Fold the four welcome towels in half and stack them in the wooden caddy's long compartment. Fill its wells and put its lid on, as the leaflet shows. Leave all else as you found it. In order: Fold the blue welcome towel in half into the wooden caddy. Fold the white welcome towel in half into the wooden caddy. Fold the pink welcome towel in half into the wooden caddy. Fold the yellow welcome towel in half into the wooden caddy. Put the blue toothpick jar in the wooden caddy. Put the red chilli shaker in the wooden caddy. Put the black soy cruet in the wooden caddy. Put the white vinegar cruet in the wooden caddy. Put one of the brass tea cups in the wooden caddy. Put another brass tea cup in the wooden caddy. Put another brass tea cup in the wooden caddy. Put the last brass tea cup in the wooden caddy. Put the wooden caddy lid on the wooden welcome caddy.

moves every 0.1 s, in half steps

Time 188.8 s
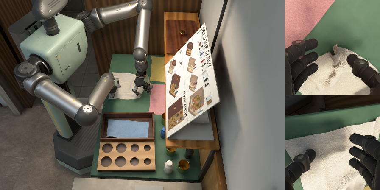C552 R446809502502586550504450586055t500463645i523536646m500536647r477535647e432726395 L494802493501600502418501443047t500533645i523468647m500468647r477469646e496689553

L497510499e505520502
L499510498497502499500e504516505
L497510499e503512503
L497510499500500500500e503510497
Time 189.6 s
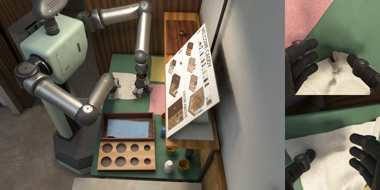C552 R446809502502586550504450586055t500463645i523536646m500536647r477535647e432726395 L494807493500600501417501445047t500533645i523468647m500468647r477469646e497694553

L498508501
L498510501
L497510499
L497510499
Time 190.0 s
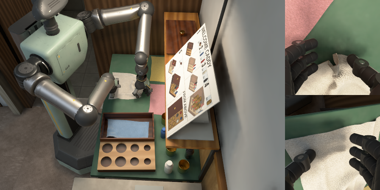C552 R446809502502586550504450586055t500463645i523536646m500536647r477535647e432726395 L494810493500600501417501445047t500533645i523468647m500468647r477469646e498696553

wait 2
L497498499
hold
Rt500495500 Lt500499500i500501500m500501500r500501500
Lt500496500i500504500m500504500r500504500
Li500505500m500505500r500505500
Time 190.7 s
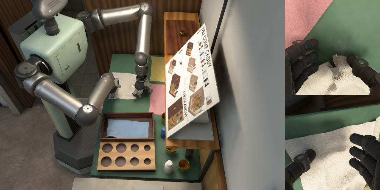C552 R446809502502586550504450586055t500463645i523536646m500536647r477535647e432726395 L494811493500600501417501445043t500531645i523470647m500470647r477470646e498697553

Lt500495500i500505500m500505500
Lt500495500i500505500m500505500r500505500
Lt500495500i500505500m500505500r500505500
Lt500496500i500505500m500505500
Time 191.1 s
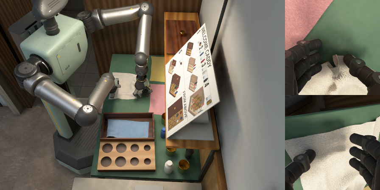C552 R446809502502586550504450586055t500463644i523536646m500536647r477535647e432726395 L494810493500600501417501445033t500526645i523476647m500476647r477476646e498697553

Rt500495501 Lt500496500i500505500m500505500r500505500
Lt500496500i500505500m500505500r500504500
Lt500496500i500505500m500505500r500504500
Lt500496500i500505500m500505500r500504500
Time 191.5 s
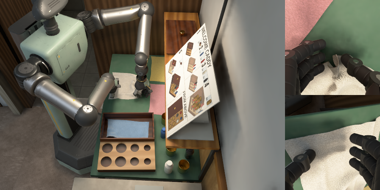C552 R446809502502586550504450586055t500463645i523536646m500536647r477535647e432726395 L494810493501600501417501445023t500522645i523481647m500481647r477481646e498697553

Lt500496500i500505500m500505500r500504500
Lt500496500i500505500m500505500r500504500
Lt500496500i500505500m500505500r500505500
Lt500496500i500505500m500505500
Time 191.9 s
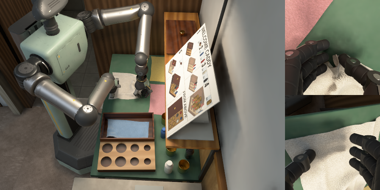C552 R446809502502586550504450586055t500463645i523536646m500536647r477535647e432726395 L494810493501600501417501445013t500518645i523487647m500487647r477485646e498697553

Lt500496500i500505500m500505500r500505500
Lt500496500i500505500m500505500r500505500
Lt500496500i500505500m500505500
Lt500496500i500505500m500505500r500505500
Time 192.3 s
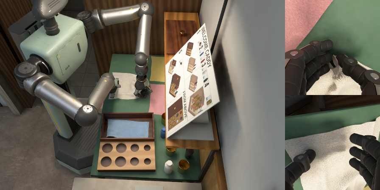C552 R446809502502586550504450586055t500463645i523536646m500536647r477535647e432726395 L494810493500600501417501445004t500514645i523492647m500492647r477490646e498697553

Lt500496500i500505500m500505500r500505500
Lt500496500i500505500m500505500r500505500
Lt500496500i500505500m500506500r500505500
Lt500495500i500504500r500505500
